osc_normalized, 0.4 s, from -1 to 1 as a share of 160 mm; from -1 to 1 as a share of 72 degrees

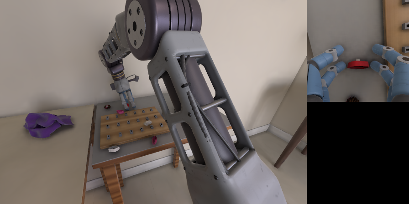R 927 87 22, 1 -25 -97, -100 9 -3, 53, tips 18 -34 147, 18 35 147, -18 33 146, -18 -34 146. Base. Head -19 28. Camera 327 160 344, 83 -29 -47, -33 -94 0

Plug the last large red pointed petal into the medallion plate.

[0.009, 0.042, 0.031, -0.323, 0.026, -0.012, 0.17, 0.000, 0.000, 0.000, 0.000, 0.000, 0.000, 0.000, 0.000, 0.000, 0.000, 0.000, 0.000, 0.000, 0.000, 0.000, 0.000, 0.000]
